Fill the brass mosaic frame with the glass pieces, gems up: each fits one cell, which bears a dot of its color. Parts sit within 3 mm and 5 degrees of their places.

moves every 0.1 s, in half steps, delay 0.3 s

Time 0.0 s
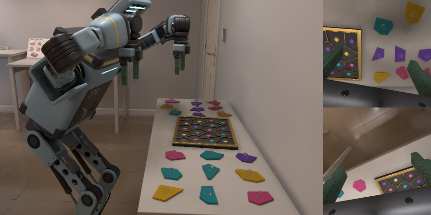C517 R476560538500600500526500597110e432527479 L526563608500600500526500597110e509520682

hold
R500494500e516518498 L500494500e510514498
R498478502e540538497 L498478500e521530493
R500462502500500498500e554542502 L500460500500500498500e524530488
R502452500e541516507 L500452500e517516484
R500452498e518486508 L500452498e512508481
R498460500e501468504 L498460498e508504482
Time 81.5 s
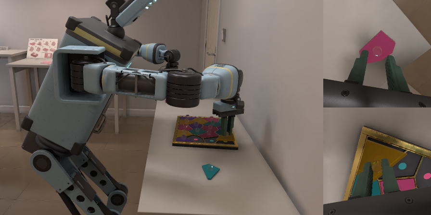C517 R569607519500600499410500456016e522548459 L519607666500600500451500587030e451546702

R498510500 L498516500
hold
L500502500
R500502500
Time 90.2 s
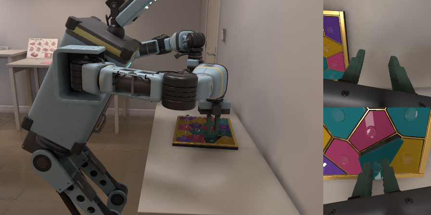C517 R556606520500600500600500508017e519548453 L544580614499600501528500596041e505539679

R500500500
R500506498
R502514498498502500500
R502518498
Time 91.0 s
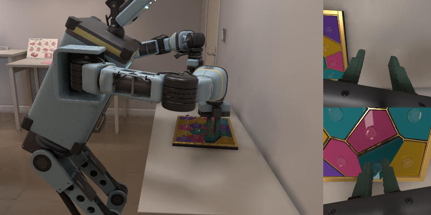C517 R556609520500600499599500511017e519549453 L544580615499600500528500596041e504539680

hold
hold
R500500500500500500525
hold
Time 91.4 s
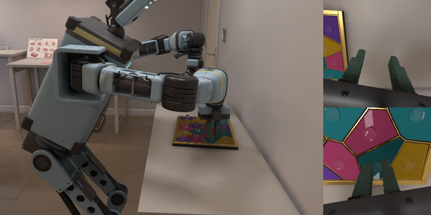C517 R556611520500600499599500511017e519549453 L544580615499600500528500596041e504539680

hold
hold
hold
hold
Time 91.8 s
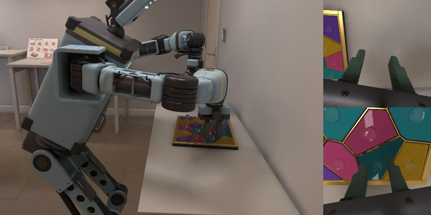C517 R556611520500600499599500511039e519549453 L544580615499600500528500596041e504539680

R500498500
R500492500
R500482498
R498462494
R494442488
R486424472
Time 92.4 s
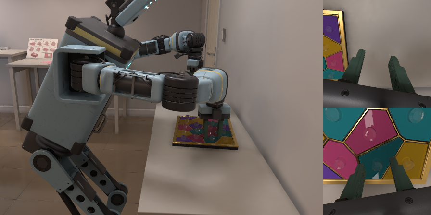C517 R556610520500600499599500511042e519549453 L544580615499600500528500596041e504539680

R479418452
R473424436
R467438423
R461452413e441480431
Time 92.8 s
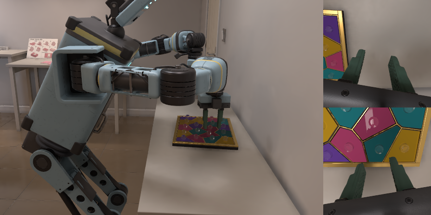C517 R555599517500600499599500511042e517544450 L544580615499600500528500596041e504539680

R461464411e433484429
R465476421
R473484438
R481490458
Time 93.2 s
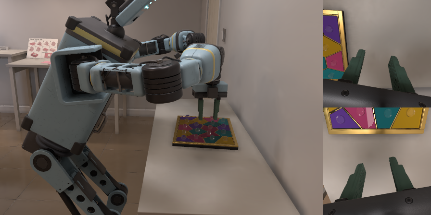C517 R547584498500600500599500511042e507538436 L544580615499600500528500596041e504539680

R488496472
R494500486
R498500496
hold
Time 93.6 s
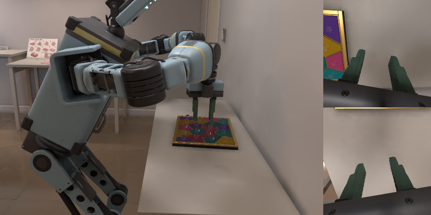C517 R541581486500600500599500511042e496538426 L544580615499600500528500596041e504539680

hold
hold
hold
hold
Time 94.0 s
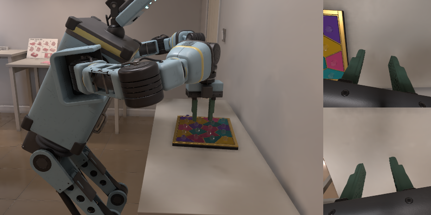C517 R541581485500600499599500511042e495538425 L544580615499600500528500596041e504539680

hold
hold
hold
hold
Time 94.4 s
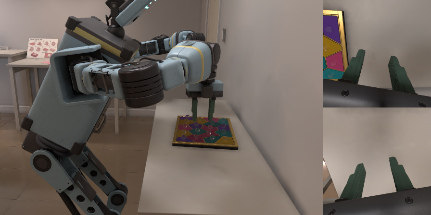C517 R541581485500600499599500511042e495538425 L544580615499600500528500596041e504539680

hold
hold
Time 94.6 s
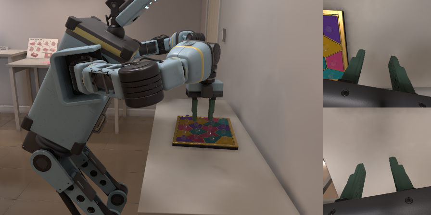C517 R541581485500600499599500511042e495538425 L544580615499600500528500596041e504539680

hold
hold
hold
hold
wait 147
done
